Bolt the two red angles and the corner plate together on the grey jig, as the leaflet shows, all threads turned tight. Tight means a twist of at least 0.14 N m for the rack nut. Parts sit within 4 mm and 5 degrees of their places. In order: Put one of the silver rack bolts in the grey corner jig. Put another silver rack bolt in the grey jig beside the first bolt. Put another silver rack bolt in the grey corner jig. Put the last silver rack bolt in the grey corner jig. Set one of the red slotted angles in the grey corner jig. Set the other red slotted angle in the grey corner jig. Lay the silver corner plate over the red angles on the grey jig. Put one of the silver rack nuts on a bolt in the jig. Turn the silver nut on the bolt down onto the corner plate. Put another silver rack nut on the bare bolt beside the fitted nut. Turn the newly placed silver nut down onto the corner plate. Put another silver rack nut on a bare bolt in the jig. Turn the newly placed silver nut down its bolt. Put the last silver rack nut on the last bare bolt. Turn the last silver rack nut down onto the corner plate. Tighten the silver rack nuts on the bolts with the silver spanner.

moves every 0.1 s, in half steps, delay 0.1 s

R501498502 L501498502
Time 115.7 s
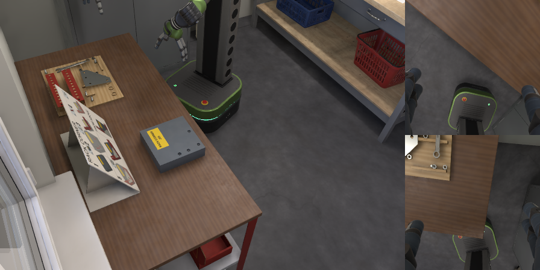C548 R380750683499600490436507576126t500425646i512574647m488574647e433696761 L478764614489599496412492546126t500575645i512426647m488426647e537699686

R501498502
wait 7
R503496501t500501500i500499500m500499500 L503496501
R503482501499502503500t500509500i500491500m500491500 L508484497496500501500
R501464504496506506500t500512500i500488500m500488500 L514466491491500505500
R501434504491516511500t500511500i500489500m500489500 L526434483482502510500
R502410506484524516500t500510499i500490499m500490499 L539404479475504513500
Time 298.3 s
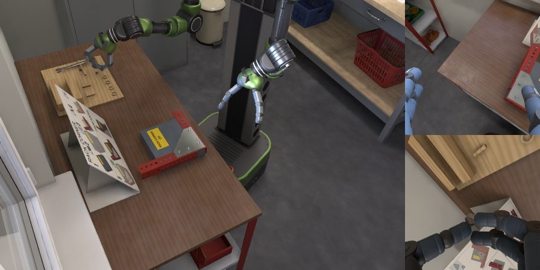C548 R401755569456582464589544490000t500490630i512510631m488504629e499743648 L544729482473577442416511553126t500575645i512426647m488426647e587742569

R501440502e497440499 L501440502e499440498
R501440502e499440498 L501440502e500440500
R501444502e500440500 L501444502e501440504
R501452502e501442502 L501454502e501442510
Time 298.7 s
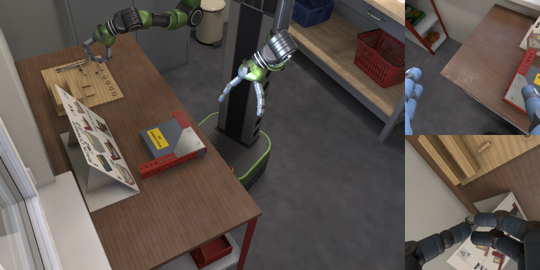C548 R401745569456582464589544490000t500490630i512510631m488504629e499734647 L544719482473577442416511553126t500575645i512426647m488426647e587733569

R501468502e501458502 L501468502e501458508
hold
hold
hold
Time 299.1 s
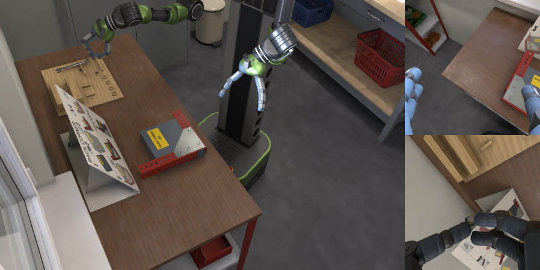C548 R401740569456582464589544490000t500490630i512510631m488504629e499726648 L544714482473577442416511553126t500575645i512426647m488426647e587726570

hold
B500501500
B503508500
B508520500
B514534500
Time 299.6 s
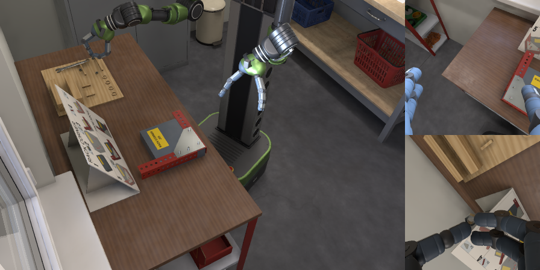C548 R401740569456582464589544490000t500490630i512510631m488504629e499726647 L544714482473577442416511553126t500575645i512426647m488426647e588725569

B519545500
B523554500
B525559500
B525560500
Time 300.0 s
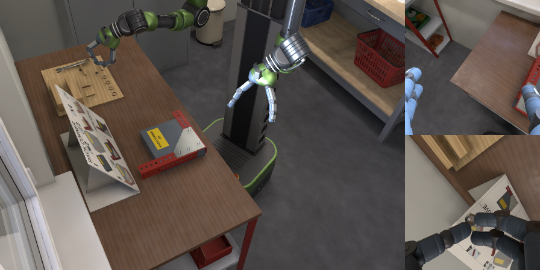C548 R408740556456582464589544490000t500490630i512510631m488504629e508726631 L551714469473576441416511553126t500575645i512426647m488426647e596725553

B523557500
B521551500
B517542500
B513530500
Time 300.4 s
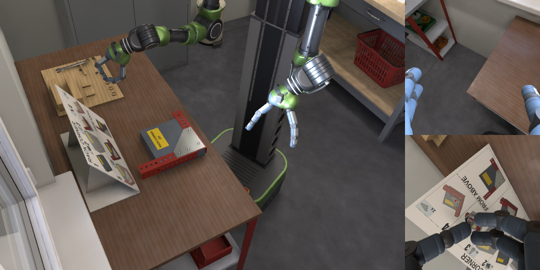C548 R421740531456582464589544491000t500490630i512510631m488504629e520726609 L564715444473577442416510553126t500575645i512426647m488426647e608725531

B507516500
hold
hold
hold
